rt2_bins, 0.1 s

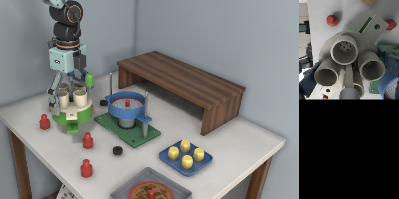R 427 101 108, -1 0 -100, 94 33 -1, 123. Base. Camera -9 -680 607, 62 63 -48, 73 -68 6

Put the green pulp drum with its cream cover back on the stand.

0 134 120 145 129 128 140 61 128 128 128
